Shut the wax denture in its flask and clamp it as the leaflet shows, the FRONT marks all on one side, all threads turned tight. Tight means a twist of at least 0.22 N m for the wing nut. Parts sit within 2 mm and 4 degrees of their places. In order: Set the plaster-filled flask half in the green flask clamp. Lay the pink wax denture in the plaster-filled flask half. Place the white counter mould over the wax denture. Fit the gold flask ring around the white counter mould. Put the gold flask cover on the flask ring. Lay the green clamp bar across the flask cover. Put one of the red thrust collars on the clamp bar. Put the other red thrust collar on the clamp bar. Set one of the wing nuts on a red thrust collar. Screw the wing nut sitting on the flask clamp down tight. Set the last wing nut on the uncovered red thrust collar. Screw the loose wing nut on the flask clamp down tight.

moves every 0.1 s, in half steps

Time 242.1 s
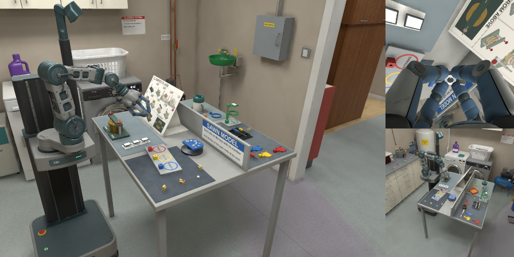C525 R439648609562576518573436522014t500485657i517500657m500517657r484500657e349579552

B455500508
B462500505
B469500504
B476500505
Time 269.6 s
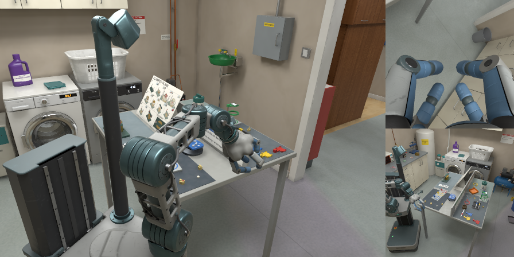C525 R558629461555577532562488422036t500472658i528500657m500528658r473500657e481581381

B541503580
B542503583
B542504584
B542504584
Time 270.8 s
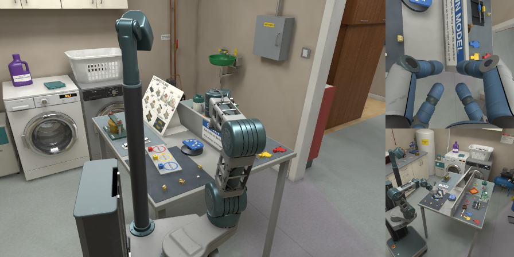C525 R541629523519577561598488484036t500472658i528500657m500528658r473500657e538581412

B531503562
B529503557
B527502552
B525502546
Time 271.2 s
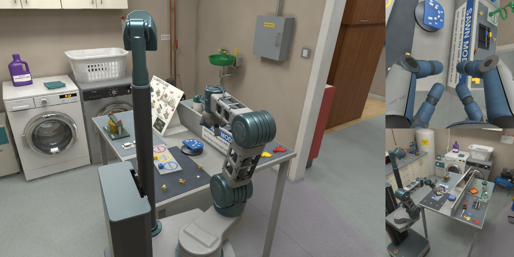C525 R530629535508577564599488501036t500472658i528500657m500528658r473500657e547581425

B522502541
R500498498 B519502536
B515502530
B512501524
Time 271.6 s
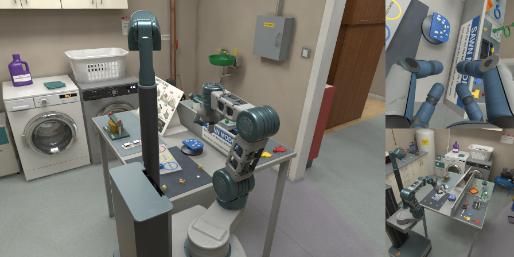C525 R523629541501577564599488512036t500472658i528500657m500528658r473500657e552581435

R500500500 B509501518
R502500500 B507501513
B503501507
hold
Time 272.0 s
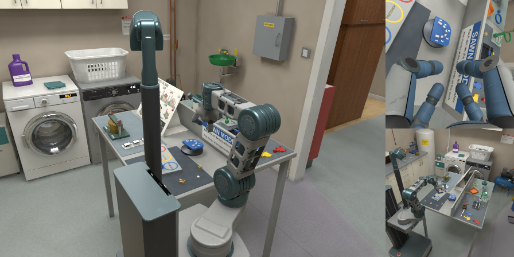C525 R522629542499577564598488515036t500472658i528500657m500528658r473500657e553581438

hold
hold
hold
hold
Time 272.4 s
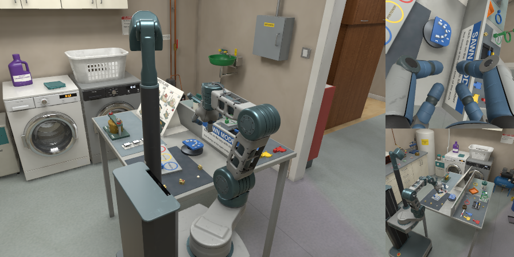C525 R521629542499577564598488515036t500472658i528500657m500528658r473500657e553581438

hold
hold
hold
B500500500
B503500500
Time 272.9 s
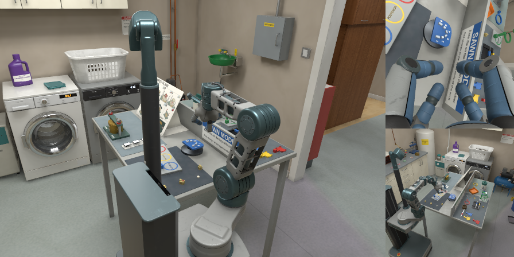C525 R521629542499577564598488515036t500472658i528500657m500528658r473500657e553581438

B508500499
B514500498
B520500495
B525500494
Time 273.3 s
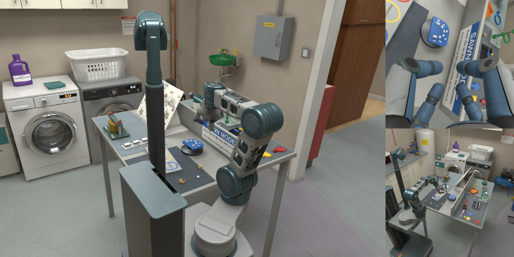C525 R524629546499577564598488516036t500472658i528500657m500528658r473500657e558581442

B529499492
B534499491
B540499492
B544499493
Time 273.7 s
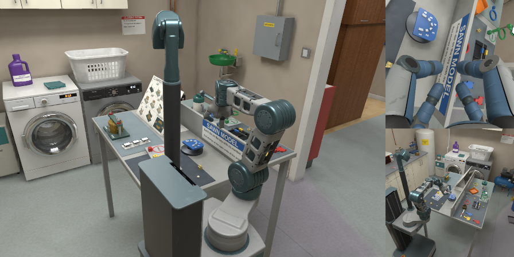C525 R535629552499577564598488516036t500472658i528500657m500528658r473500657e570581450

B548498493
B552498493
B557498496
B560498498
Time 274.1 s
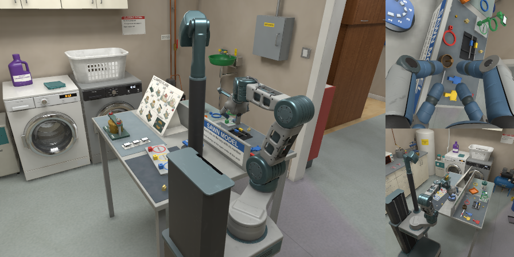C525 R557629566500577564598488515036t500472658i528500657m500528658r473500657e589581462

B563498498
B565499499
B568499501
B570499500
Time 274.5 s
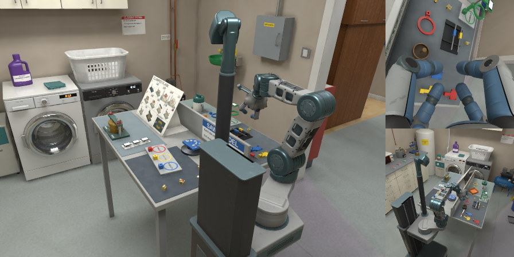C525 R583629582500577564598488514036t500472658i528500657m500528658r473500657e614581477

B571499500
B572499500
B573499500
B574499500
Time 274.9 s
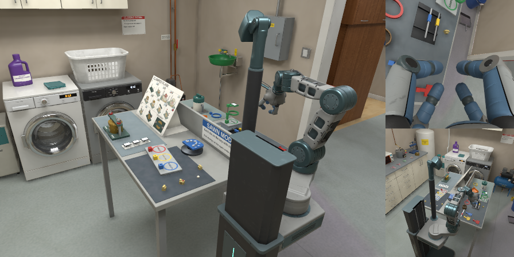C525 R610629599501577564598488513036t500472658i528500657m500528658r473500657e641581494

B574499501
B573499501
B572500501
B570500501
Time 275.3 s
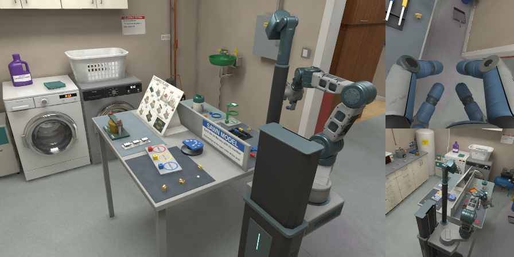C525 R635629614501577564598488513036t500472658i528500657m500528658r473500657e668581511

B569500499
B567499498
B565500498
B562500500
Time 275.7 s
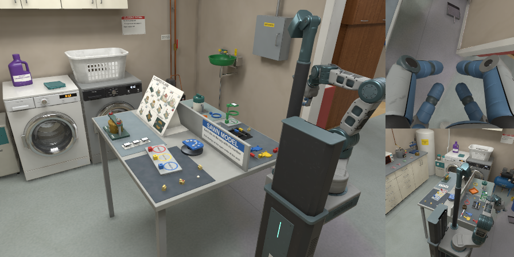C525 R664629632501577564598488513036t500472658i528500657m500528658r473500657e693581526

B558500500
B554500499
B551500499
B547500499
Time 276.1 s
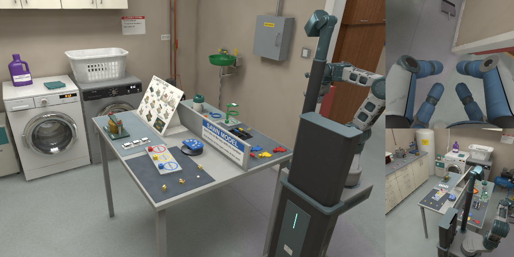C525 R685629644501577564598488513036t500472658i528500657m500528658r473500657e714581539

B543500499
B538500499
B533500499
B528500499
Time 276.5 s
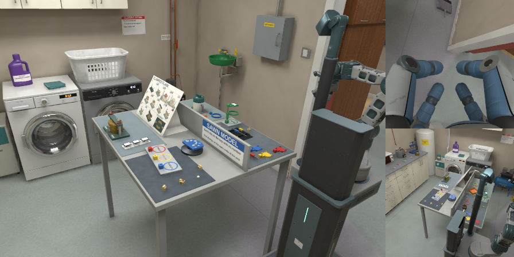C525 R700629654501577564599488512036t500472658i528500657m500528658r473500657e729581548

B523500500
B517500500
B512500499
B507500499
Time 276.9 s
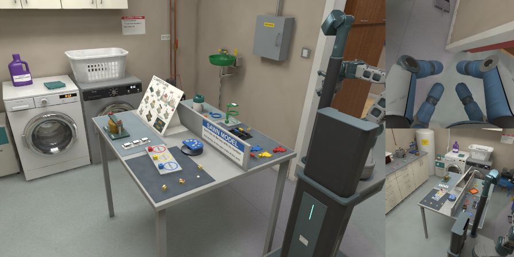C525 R706629658501577564599488512036t500472658i528500657m500528658r473500657e736581552

B503500500
B502500504
B506500511
B510500519
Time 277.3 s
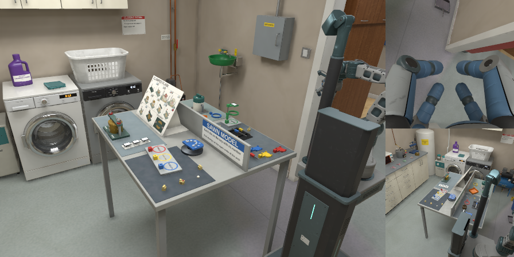C525 R706629659500577564598488514036t500472658i528500657m500528658r473500657e737581554

B514500527
R498500500 B517500534
B520500540
B523501546
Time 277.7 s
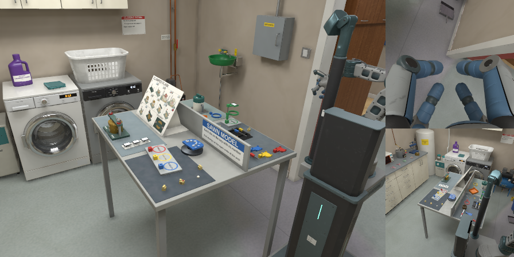C525 R699629664494577564597488523036t500472658i528500657m500528658r473500657e740581562

B527501552
B530501558
R499500502 B532502562
B534502568
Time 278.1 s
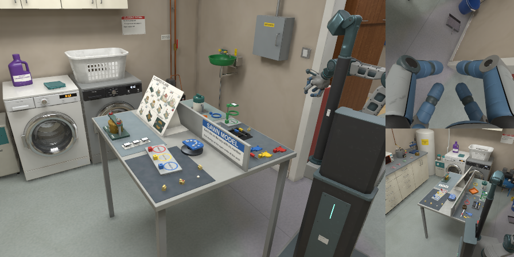C525 R687629671484577562592488539036t500472658i528500657m500528658r473500657e743581577

B536503571
B539503575
B541503578
B542503579
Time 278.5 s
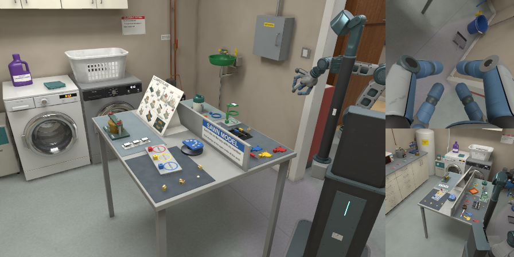C525 R668629676470577557581488558036t500472658i528500657m500528658r473500657e744581598

R498500499 B542504582
B543504583
B544504583
B545504582
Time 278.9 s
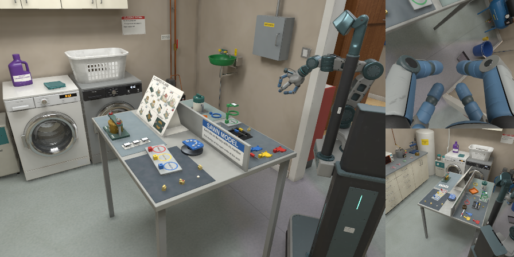C525 R645629677457577548563488576036t500472658i528500657m500528658r473500657e738581620

B545504583
B544504582
B543504580
B542504578
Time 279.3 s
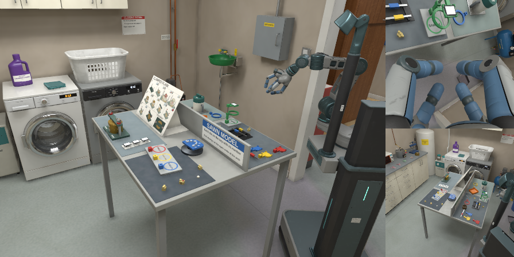C525 R623629672446577535542488590036t500472658i528500657m500528658r473500657e728581641

B541504575
R500500500 B539504572
B537503568
B536503565
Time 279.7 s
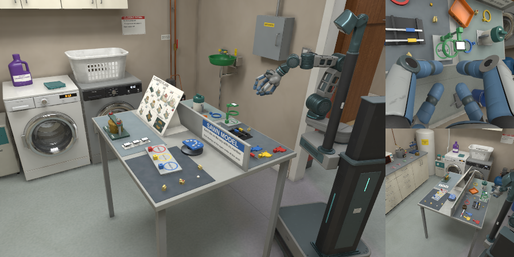C525 R607629664440577523523488597036t500472658i528500657m500528658r473500657e714581657

B534503561
B531503557
R500500500 B528503551
B525502545
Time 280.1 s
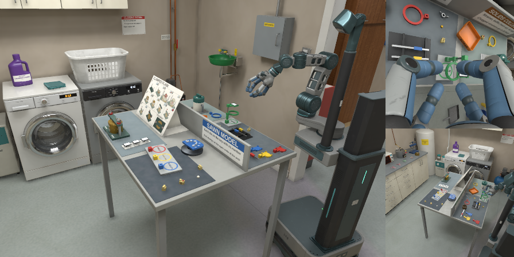C525 R592629653437577510502488599036t500472658i528500657m500528658r473500657e700581668

B522502538
B519502533
R502498500 B515502528
B512502520
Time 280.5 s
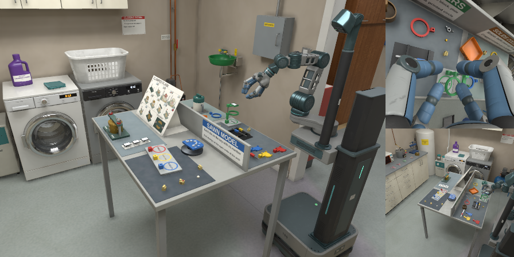C525 R585629647436577503491488599036t500472658i528500657m500528658r473500657e691581673

B509501515
R500500502 B505501509
B503501504
B508501502
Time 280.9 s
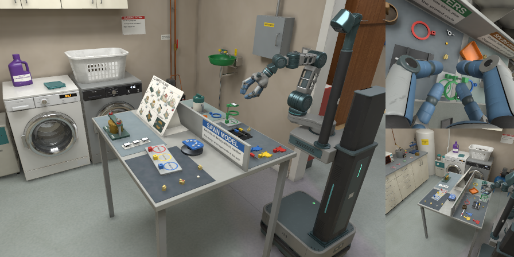C525 R583629646436577501488488599036t500472658i528500657m500528658r473500657e689581675

B521501502
B535501498
B547500491
B555500488
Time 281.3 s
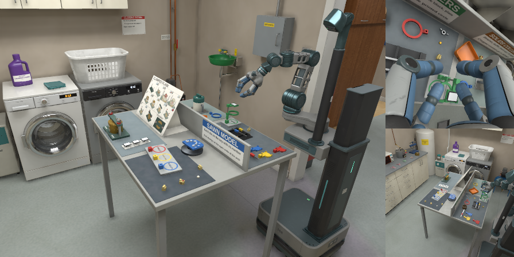C525 R576629655436577500486488598036t500472658i528500657m500528658r473500657e680581686

B558499488
B558499489
B554499490
B547499492
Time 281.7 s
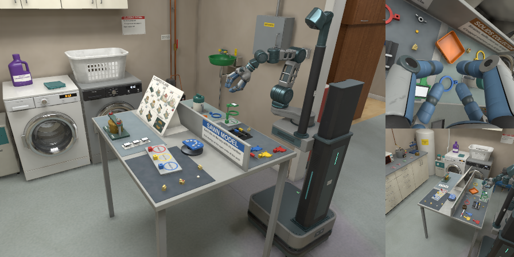C525 R564629675436577501487488598036t500472658i528500657m500528658r473500657e667581707

B536498493
B522498494
B509498496
hold
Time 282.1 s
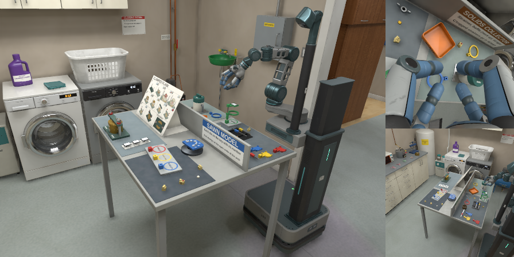C525 R556629689436577501488488599036t500472658i528500657m500528658r473500657e662581717

hold
hold
R498502498502498500500t500501500i499500500m500498500r501500500 B500500500
R486508479511486498500t500505500i495500500m500495500r505500500
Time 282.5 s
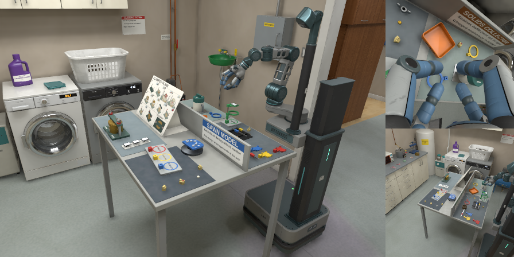C525 R557629688436577502488488598036t500472658i528500657m500527658r473500657e662581717

R470516455520474494500m500495500
R454524432525460495500t500505500i495500500m500495500r505500500
R445530418527448497500t500505500i495500500m500495500r505500500
R443536415527442499500t500505500i495500500m500495500r505500500
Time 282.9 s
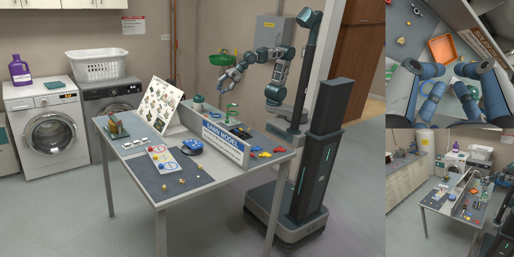C525 R548634675439579498462473588024t500478658i522500657m500521658r478500657e651579709

R443542417526442503500t500505500i495500500m500495500r505500500
R445546418525444505500t500505500i495500500m500494500r505500500
R447552418527446505500t500505500i495500500m500494500r505500500
R448560422527450507500t500505500i495500500m500494500r505500500
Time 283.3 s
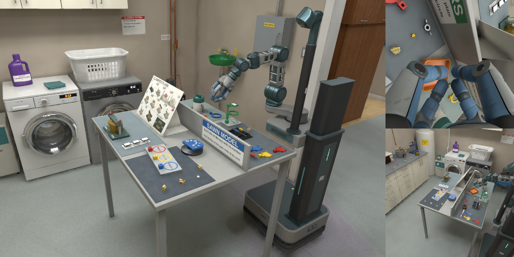C525 R536644658440579489432457559011t500485658i516500657m500515658r484500657e637579699

R451568427525454507500t500505500i495500500m500494500r505500500
R458576435528460504500t500506500i495500500m500494500r505500500
R463584442531466500500t500506500i495500500m500494500r505500500
R469594451538476491500t500506499i494500499m500494499r506500499
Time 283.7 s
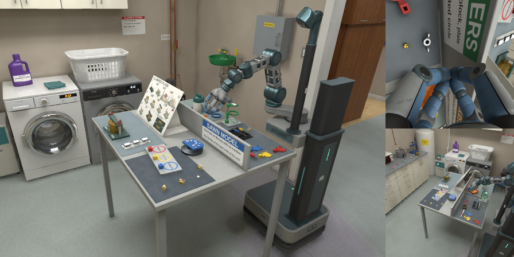C525 R527660644443581488420447527002t500489659i513500659m500511659r488500659e623583686

R476596465542486486500i493500499r507500499
R486584477533494486500t500507496i492500496m500491495r508500496
R494564491520498492500i491500495m500490495r509500495
R500532500
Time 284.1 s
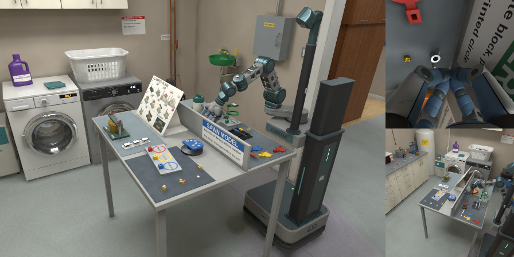C525 R524677639451587504413451509000t500490659i512500659m500510659r489500659e611591670

R502510502t500507497i492500496
Rr508500496
Rt500506497
R500500500
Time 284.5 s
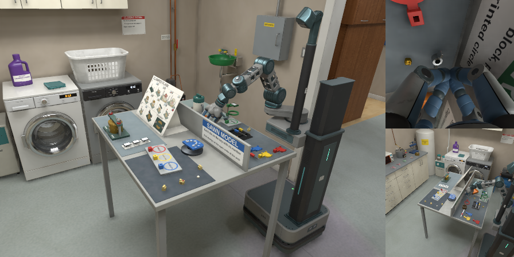C525 R524679639451587505414450508000t500491659i512500659m500510659r488500659e611591670

R500510500i493500496m500491496r507500496
R500526500500502500500
R500536500
R500532500m500492495
